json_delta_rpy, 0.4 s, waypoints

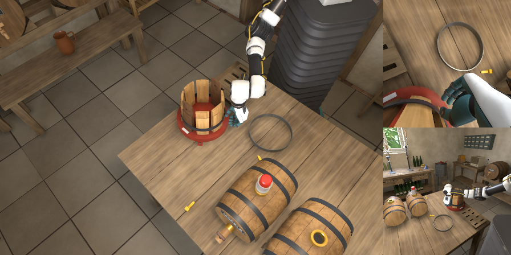R 362 -573 864, -27 -51 -82, 39 72 -58, 11, tips 14 33 124, 21 59 126, 4 58 125, -12 59 122, -28 61 109. Base. Camera 1023 -812 1909, -52 5 -85, 17 98 -5

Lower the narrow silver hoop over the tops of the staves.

{"arm": {"position": {"x": 9.4, "y": 12.6, "z": 4.0}, "rotation": {"roll": -0.4, "pitch": 0.5, "yaw": 0.0}, "grip": 0.08, "thumb": {"thumb_x": 0.8, "thumb_y": 2.2, "thumb_z": 0.1}, "index": {"index_x": -0.3, "index_y": 0.7, "index_z": 0.1}, "middle": {"middle_x": 0.2, "middle_y": 0.7, "middle_z": -0.1}, "ring": {"ring_x": 0.0, "ring_y": 0.1, "ring_z": 0.0}, "little": {"little_x": 0.6, "little_y": 0.1, "little_z": 0.0}}, "base": {"forward": -0.4, "left": -0.3, "turn_left": 0.0}}
